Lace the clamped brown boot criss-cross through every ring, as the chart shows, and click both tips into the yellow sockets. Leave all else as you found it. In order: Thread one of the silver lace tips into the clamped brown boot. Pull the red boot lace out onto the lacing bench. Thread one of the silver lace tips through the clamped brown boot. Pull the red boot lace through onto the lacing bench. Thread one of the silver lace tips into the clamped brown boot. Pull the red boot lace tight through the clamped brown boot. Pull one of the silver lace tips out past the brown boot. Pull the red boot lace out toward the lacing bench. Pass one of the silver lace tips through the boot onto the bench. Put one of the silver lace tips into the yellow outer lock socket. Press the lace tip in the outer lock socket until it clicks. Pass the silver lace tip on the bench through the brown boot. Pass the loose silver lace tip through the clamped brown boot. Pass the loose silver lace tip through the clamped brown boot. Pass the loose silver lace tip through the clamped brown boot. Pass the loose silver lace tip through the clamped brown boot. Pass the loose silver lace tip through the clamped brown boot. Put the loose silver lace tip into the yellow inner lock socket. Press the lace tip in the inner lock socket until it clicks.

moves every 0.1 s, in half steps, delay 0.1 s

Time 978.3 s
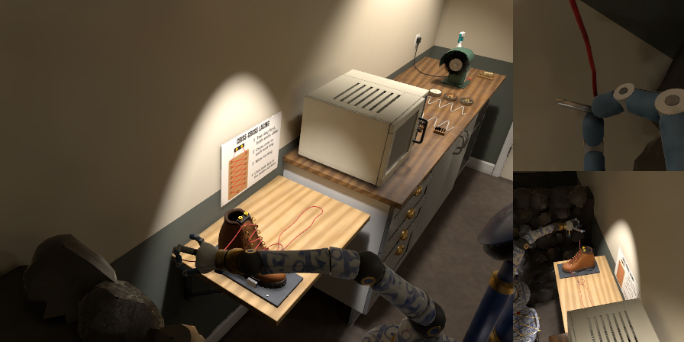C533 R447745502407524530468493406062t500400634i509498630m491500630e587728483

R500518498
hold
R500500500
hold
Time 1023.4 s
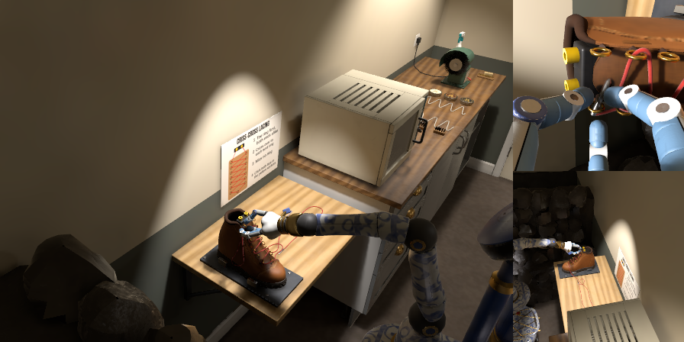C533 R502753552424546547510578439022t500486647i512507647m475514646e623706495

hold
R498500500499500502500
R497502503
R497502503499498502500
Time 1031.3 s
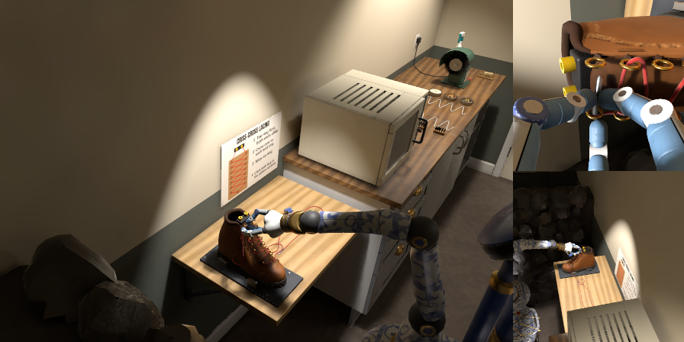C533 R503753553422546543509576435016t500489645i508504647m475514646e625705497

R515492492
R514492491
R513492493
hold
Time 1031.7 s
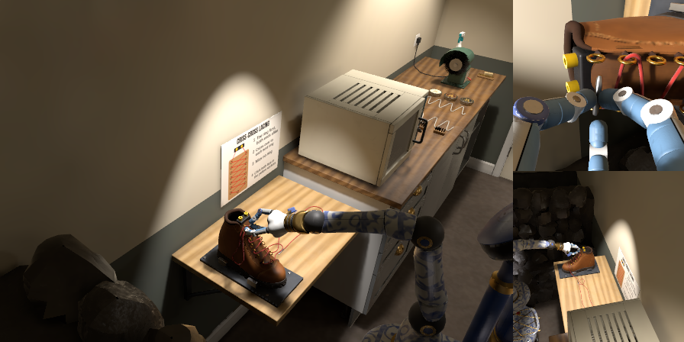C533 R506751552422546543509576435016t500489645i508504647m475514646e628704496

R504498499
hold
hold
hold
R504494499497504497500
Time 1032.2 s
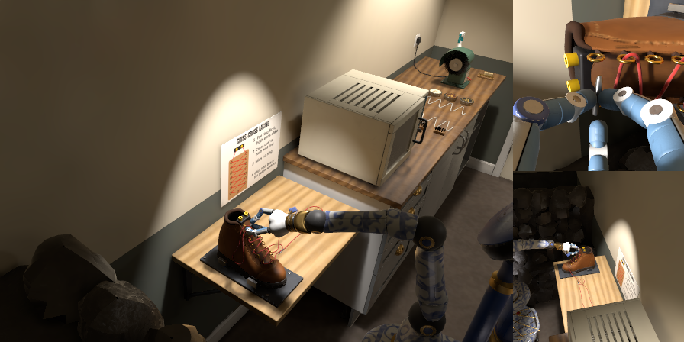C533 R507751552422546543509576435016t500489645i508504647m475514646e629704496

R507490496492508492500
R512484491487514487500
R515482486479520482500
R515482486473526490500
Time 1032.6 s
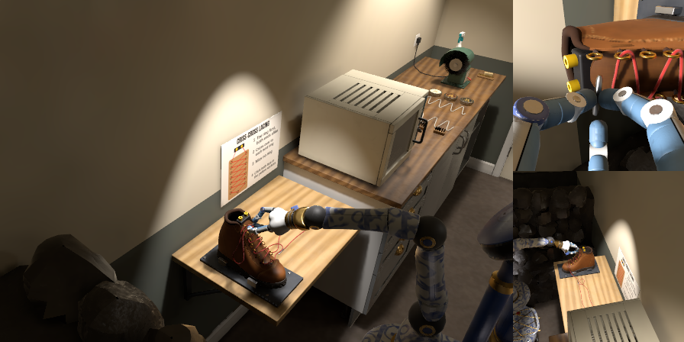C533 R509749551429554545509571430016t500489645i508504647m475514646e630704496

R512486489465532500500
R506492490459540510500
R502496491457544516500
R500498492455546519500
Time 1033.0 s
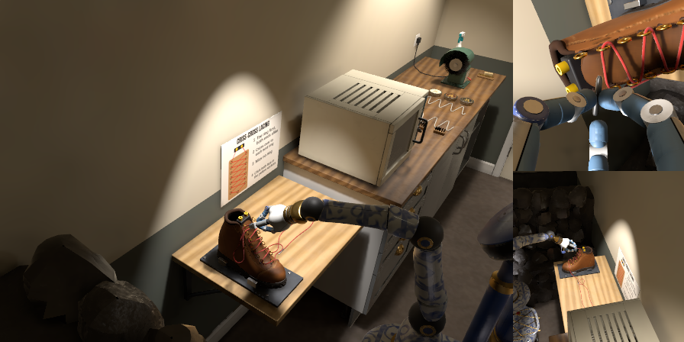C533 R511747548439565545489549414016t500489645i508504647m475514646e627705496

R502496491455548519500
R500496492457548520500
R500496490457550520500
R498496492458550522500
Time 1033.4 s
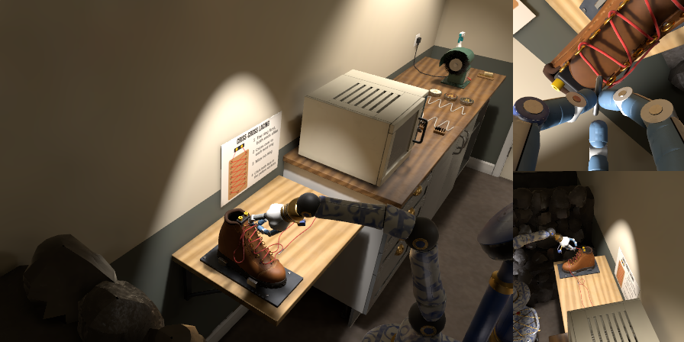C533 R512747546445571543454517413016t500489645i508504647m475514646e624705496

R496498491456548525500
R493498489455548527500
R493496489453548527500
R493496489454548525500
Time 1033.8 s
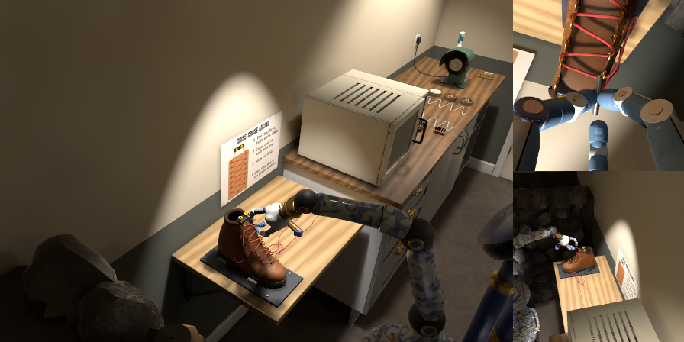C533 R511746544446575539427481435016t500489645i508504647m475514646e622706496

R492496492454548525500
R491496490454550525500
R491496490452550523500
R487494489453548525500
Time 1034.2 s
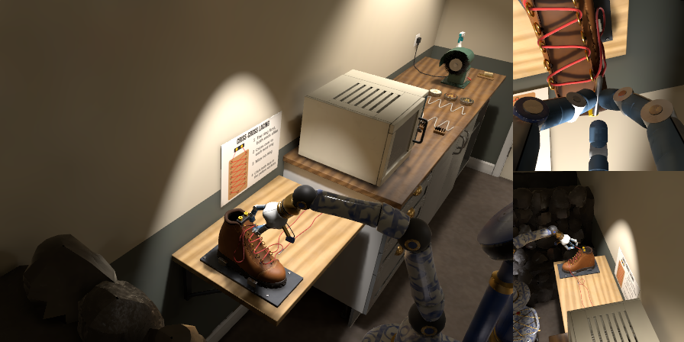C533 R509745542446578532416452475016t500489645i508504647m475514646e620707497

R479492490453544529500
R469488489457538535500
R458484487460534540500
R454482486459530543500
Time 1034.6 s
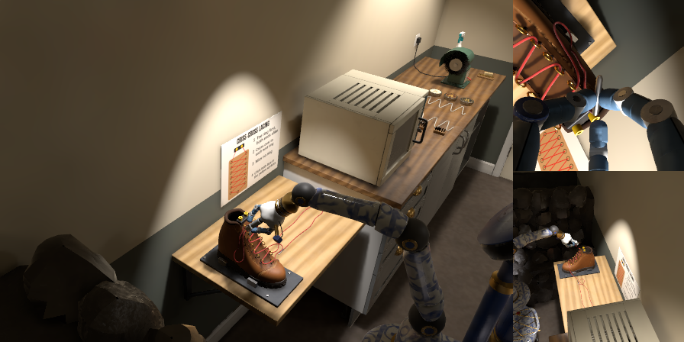C533 R503743539438574524428433519016t500489645i508504647m475514646e618707497

R454480486458526541500
R454482486458524541500
R453482484460522538500
R456482477467516534500
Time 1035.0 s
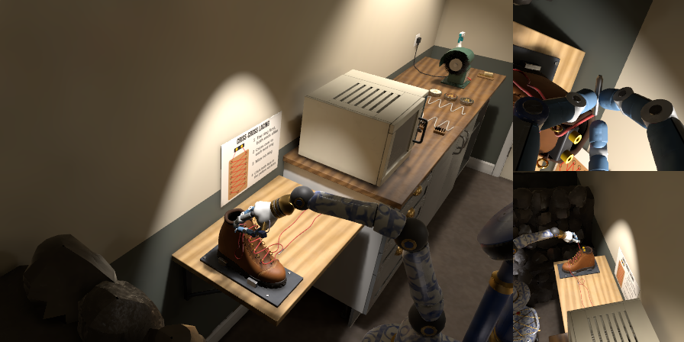C533 R493739536422561517455428552016t500489645i508504647m475514646e618708498

R454482472478510530500
R455484463487504526500
R454482459495502524500
R456482459499502523500
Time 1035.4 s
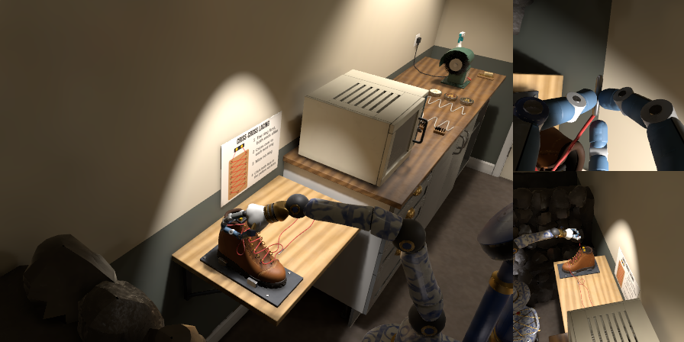C533 R484735530413547514473430566016t500489645i508504647m475514646e616708497

R455482457501502520500
R455484457501502520500
R457484457501500520500
R465486465500500516500
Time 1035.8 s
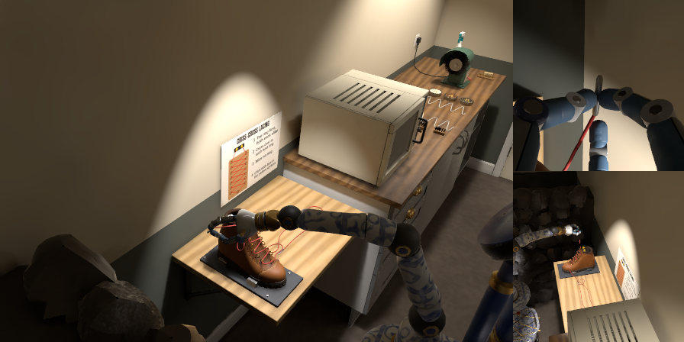C533 R474731521407534516485427566016t500489645i508504647m475514646e612710494

R476490477501500512500
R489494488
R497498497501500504500
hold
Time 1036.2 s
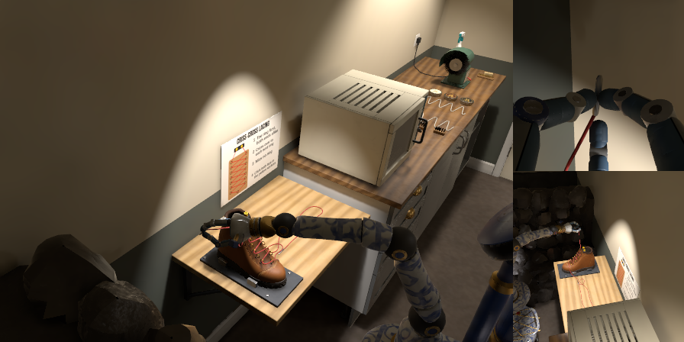C533 R470729517405527516490426566016t500489645i508504647m475514646e609711492

hold
hold
R492498494
R484496483499502502500
R476496475
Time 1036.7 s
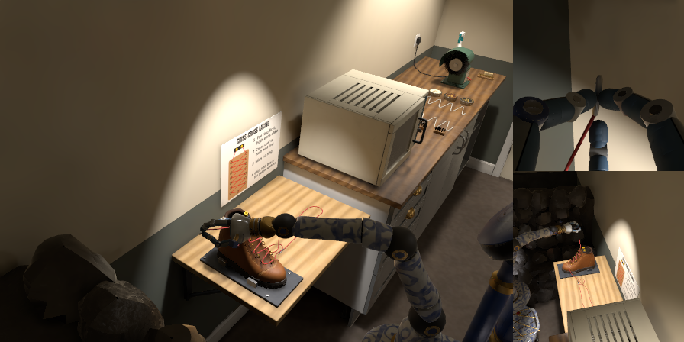C533 R469729516405526516490426566016t500489645i508504647m475514646e609711491

R473494471501502504500
R471494472501502504500
R472494469499502504500
R472494469499502504500
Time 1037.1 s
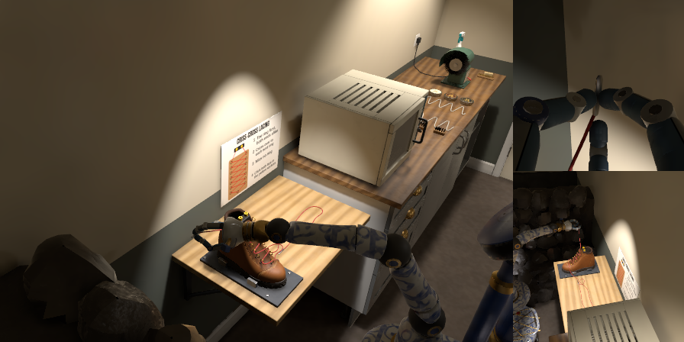C533 R464728511405524517493426567016t500489645i508504647m475514646e604714486

R472494469499502506500
R470494470
R473494471501502506500
R472494469
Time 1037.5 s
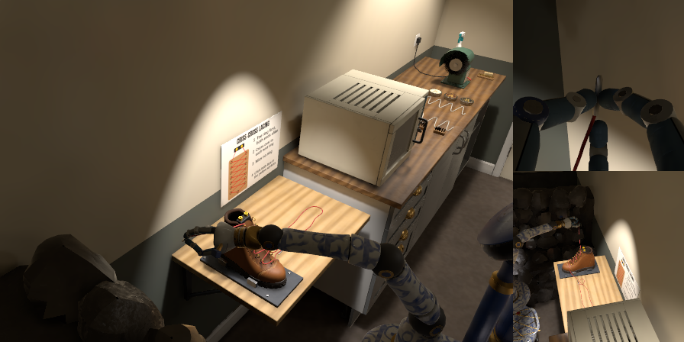C533 R458727505404522518496426567016t500489645i508504647m475514646e598719481

R472494469499502504500
R476494477499502504500
R481496480
R489498488500500502500
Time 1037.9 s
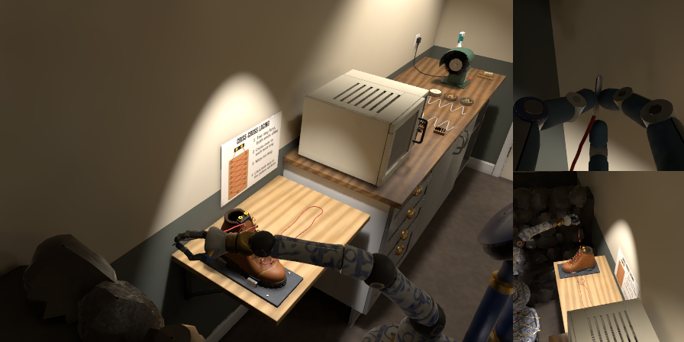C533 R452726499404519519499426567016t500489645i508504647m475514646e592724476

hold
hold
hold
hold
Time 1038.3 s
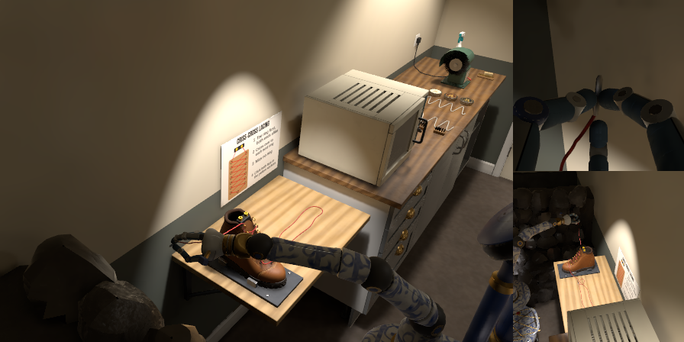C533 R451726497404518520500426567016t500489645i508504647m475514646e591725475

hold
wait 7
R497508497500502500500
R495518495500504498500
R492526492499508496500
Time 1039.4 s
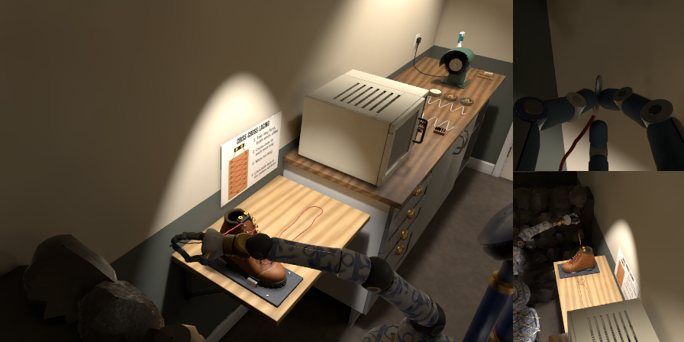C533 R451726497404518520500426567016t500489645i508504647m475514646e591726474

R491530490501508496500
R491534488501508498500
R492534492501510498500
R491532490501510498500
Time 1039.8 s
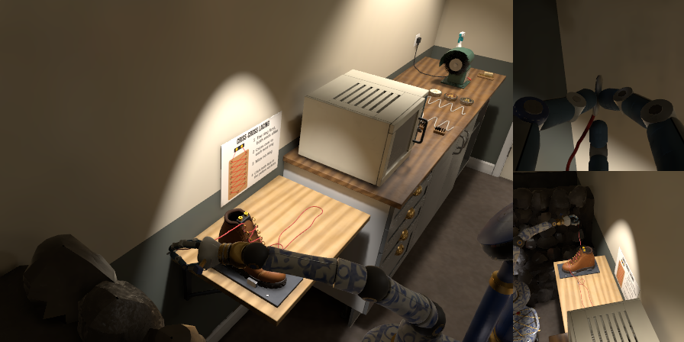C533 R449733495405521525501426567016t500489645i508504647m475514646e588730469

R491534488501510498500
R491534490499510496500
R491534490499508496500
R490534492501508498500
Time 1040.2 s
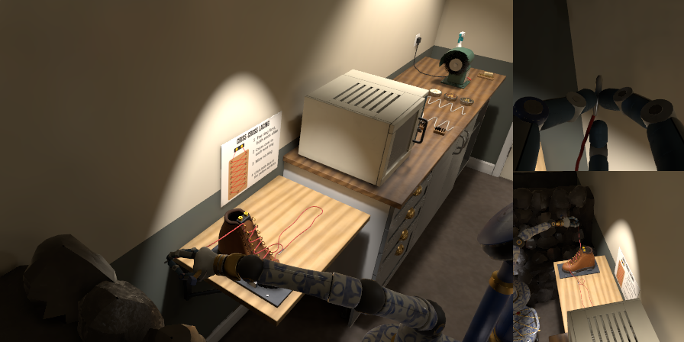C533 R447740493408523531504426567016t500489645i508504647m475514646e585737463

R490534492501510498500
R492530492501508498500
R494524493502506500500
R499512494
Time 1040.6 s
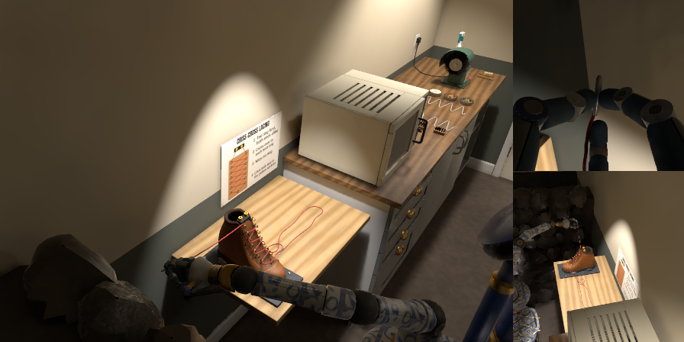C533 R445747492410525537507425566016t500489645i508504647m475514646e581743460

R500504498500502500500
hold
hold
R500500500
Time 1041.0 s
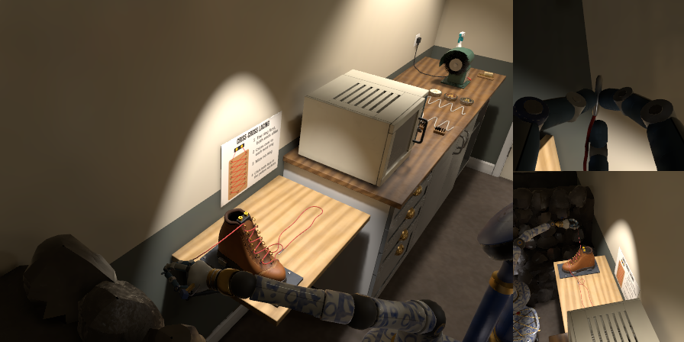C533 R445748491411524539508425566016t500489645i508504647m475514646e581745459

hold
R500500498
R497500497
R497500495
R497500495
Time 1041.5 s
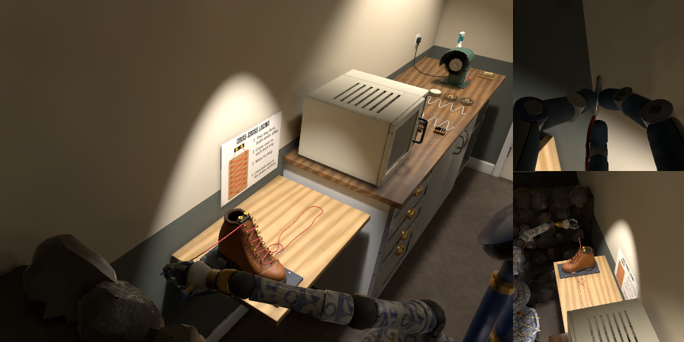C533 R445749491411524539508425565016t500489645i508504647m475514646e580746459

R496498493
R496498493
R496498493
R497500495
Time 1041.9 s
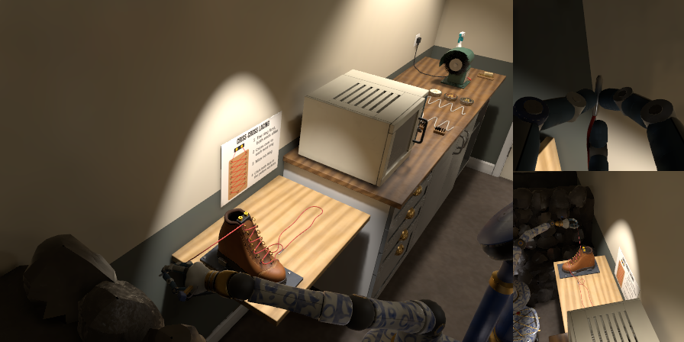C533 R444749489411525539508425566016t500489645i508504647m475514646e579747459

R497500495
R496498493
R497498495
hold
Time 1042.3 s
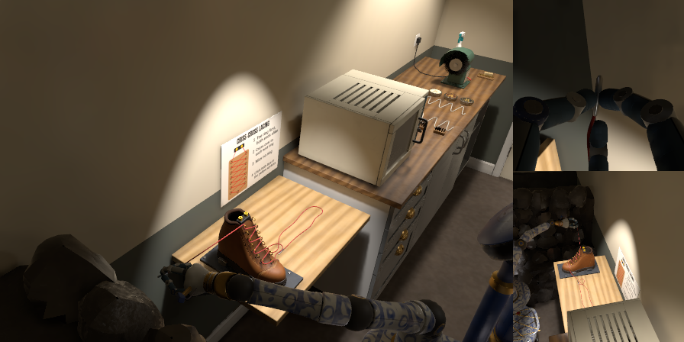C533 R443748488411525539508425566016t500489645i508504647m475514646e579748460

hold
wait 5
R507494511503498497500
R514486524507496494500
R526476541514494491500
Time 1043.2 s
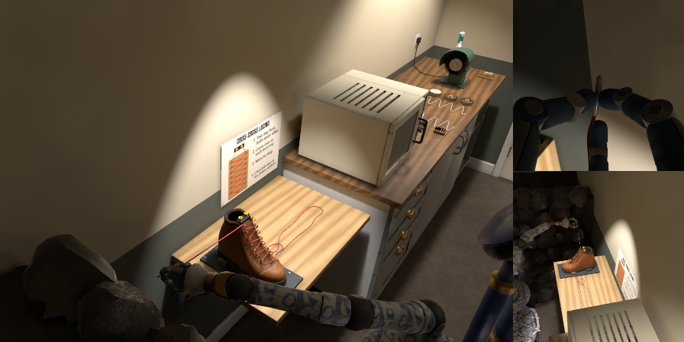C533 R443748489411525538507424565016t500489645i508504647m475515646e579747460

R535470553520494487500
R540464558521492485500
R540464558523490482500
R539466561523490482500
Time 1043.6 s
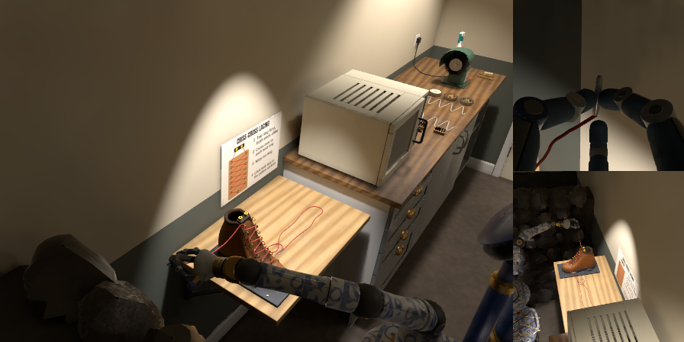C533 R450742498411527537498416555016t500489645i508504647m475515646e585737463

R539466561523490484500
R541466562525492484500
R543468562529492483500
R545474561532492480500
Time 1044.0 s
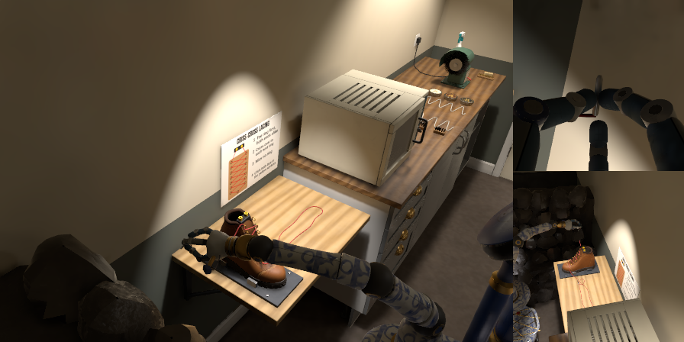C533 R458736511412530536484409539016t500489645i508504647m475515646e592726471

R547478563536492477500
R549480560540492476500
R549484560542492476500
R549486560543492474500
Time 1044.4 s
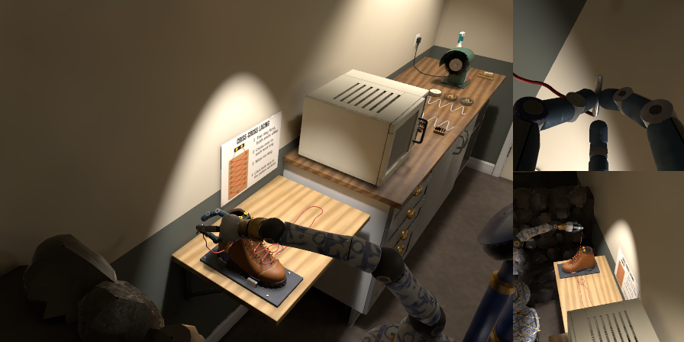C533 R467731524414533539469406513016t500489645i508504647m475515646e599718478

R549488560545492473500
R551490560545492471500
R551492560545490471500
R545496553542488476500
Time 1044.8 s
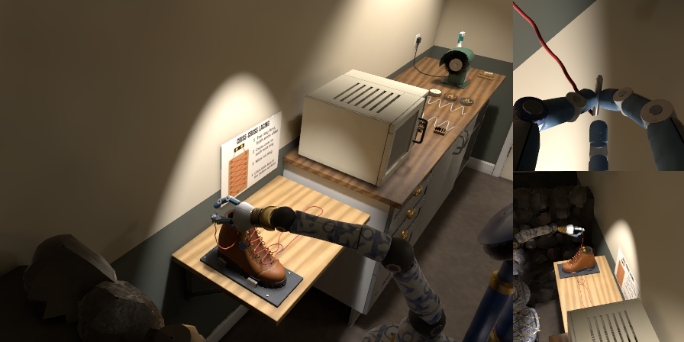C533 R478729536418535545452414481016t500489645i508504647m475515646e606713483

R540504546537484481500
R536514539536480486500
R535520537536476487500
R535524535537474489500
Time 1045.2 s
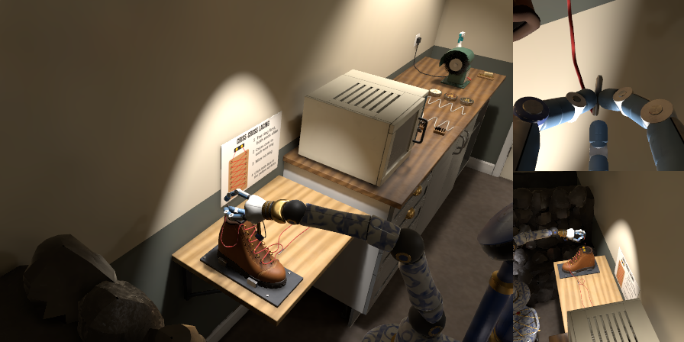C533 R486729546418534546445431452016t500489645i508504647m475515646e614709489

R533524535535474492500
R530520532533476492500
R529518528532480495500
R523514521526484496500
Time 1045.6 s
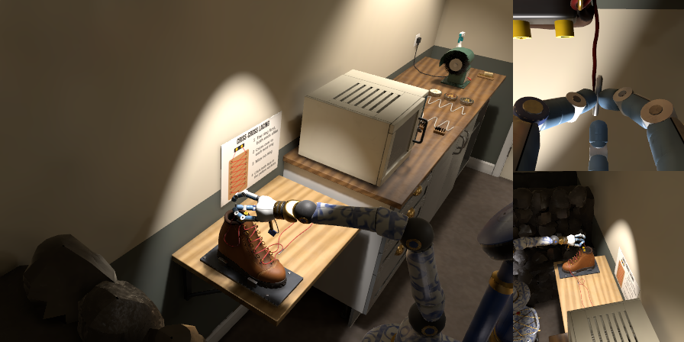C533 R493734553412528539452450427016t500489645i508504647m475514646e622706498

R518510514520488497500
R510504508512492499500
R503502503
hold
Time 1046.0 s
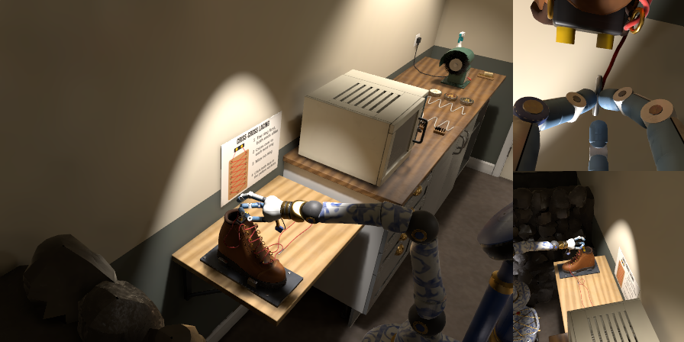C533 R497736557409523535458463417016t500489645i508504647m475514646e627706504

hold
hold
hold
hold
R500504500500496498500
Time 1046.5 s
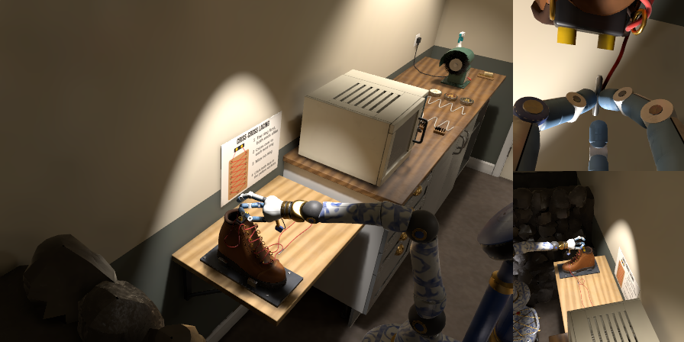C533 R497736557409523535459463417016t500489645i508504647m475514646e627706505

R500506500500492498500
R499512504499488496500
R500508502500484498500
R501506504498482500500
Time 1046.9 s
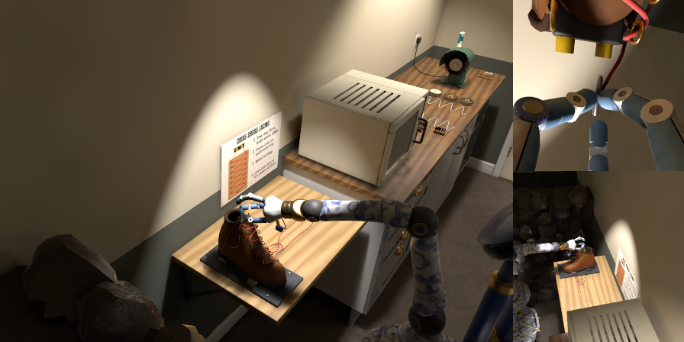C533 R496738557408526529463464414016t500489645i508504647m475514646e629706511

R503502503499480502500
R500504502500480502500
R503502503500480502500
R500502502500484502500
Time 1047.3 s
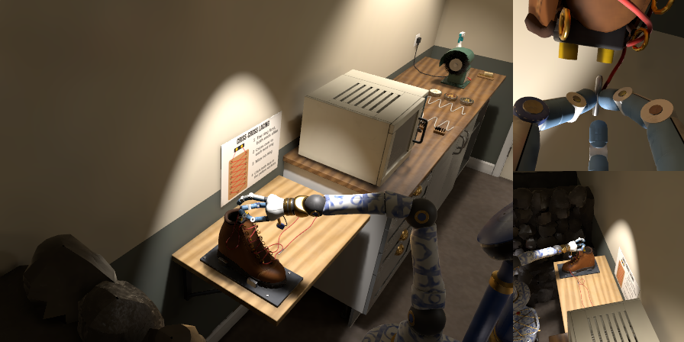C533 R497739557405525517475464410016t500489645i508504647m475514646e635712528

R501500504500488502500e516536560
R500500498500494502500
hold
hold
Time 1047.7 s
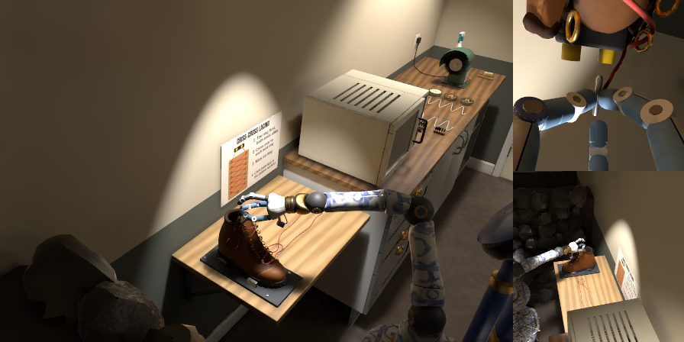C533 R497739557403524510481464409016t500489645i508504647m475514646e638718539

hold
R498504499
R497508497
R497508497
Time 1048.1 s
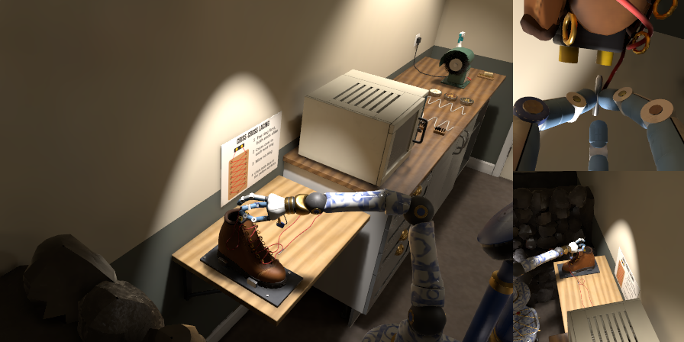C533 R497739557403524510482464409016t500489645i508504647m475514646e638718539

R498508499
hold
R498502499
hold
